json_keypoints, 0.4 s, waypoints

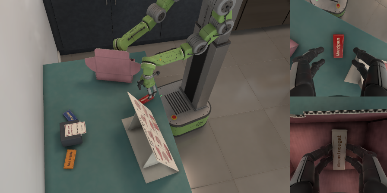R 531 -65 18, 0 0 -100, -86 50 0, 30, tips 19 -21 147, 18 25 146, -18 24 146, -18 -23 146. L 469 206 88, 0 0 -100, -20 98 0, 75, tips 19 45 147, 18 -46 147, -18 -46 147, -18 46 147. Base. Camera 963 1123 1428, -28 -53 -80, -91 42 4
{"right": {"points": [530.9, -65.1, 138.4, 552.4, -77.5, 18.3, 508.8, -52.2, 18.5], "thumb": [18.8, -21.1, 146.6], "index": [18.4, 25.3, 146.3], "middle": [-18.4, 24.0, 146.2], "ring": [-18.4, -22.6, 146.2]}, "left": {"points": [469.2, 205.8, 208.2, 459.1, 252.4, 88.3, 478.2, 159.4, 88.1], "thumb": [18.8, 45.3, 147.1], "index": [18.4, -45.7, 146.8], "middle": [-18.4, -45.9, 146.8], "ring": [-18.4, 45.7, 146.8]}, "base": [0.0, 0.0, 0.000]}

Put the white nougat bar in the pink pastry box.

{"right": {"points": [530.5, -65.0, 138.7, 545.9, -73.8, 18.7, 515.1, -55.9, 18.7], "thumb": [18.8, -17.6, 145.6], "index": [18.4, 19.3, 144.8], "middle": [-18.4, 18.5, 144.7], "ring": [-18.4, -18.1, 144.7]}, "left": {"points": [468.7, 206.1, 200.2, 459.3, 250.1, 80.2, 477.4, 162.0, 80.2], "thumb": [18.8, 42.3, 147.1], "index": [18.4, -41.7, 146.8], "middle": [-18.4, -42.4, 146.8], "ring": [-18.4, 41.7, 146.8]}}
